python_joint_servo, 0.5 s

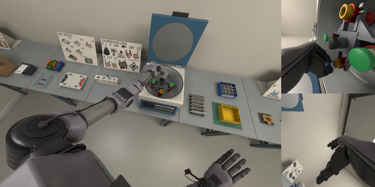R joints -34 17 140 92 20 -115, 414 -302 393, 87 -42 -24, 41 37 83, 96, tips 15 -12 123, 26 105 124, 5 106 125, -16 106 122, -40 102 103. L joints 43 5 43 43 -45 -113, 746 260 190, 67 21 -71, -26 96 4, 14, tips 15 -32 124, 22 -60 125, 5 -62 125, -12 -42 56, -28 -39 51. Torso joints 618. Base. Camera 205 42 930, 32 29 -90, 68 -73 0
right.servo_j([-0.600, 0.301, 2.451, 1.598, 0.349, -1.999])
right.gripper.move(0.096)
right.move_thumb(0.015, -0.012, 0.123)
right.move_index(0.026, 0.105, 0.124)
right.move_middle(0.005, 0.106, 0.125)
right.move_ring(-0.016, 0.106, 0.122)
right.move_little(-0.040, 0.102, 0.103)
left.servo_j([0.756, 0.086, 0.750, 0.758, -0.787, -1.970])
left.gripper.move(0.014)
left.move_thumb(0.015, -0.032, 0.124)
left.move_index(0.022, -0.060, 0.125)
left.move_middle(0.005, -0.062, 0.125)
left.move_ring(-0.012, -0.042, 0.056)
left.move_little(-0.028, -0.039, 0.051)
torso.move(0.618)
base.move(0.000, 0.000, 0.000)

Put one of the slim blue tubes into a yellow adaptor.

left.gripper.move(0.016)
left.move_thumb(0.015, -0.031, 0.124)
left.move_index(0.022, -0.061, 0.125)
left.move_middle(0.005, -0.063, 0.125)
left.move_ring(-0.012, -0.041, 0.056)
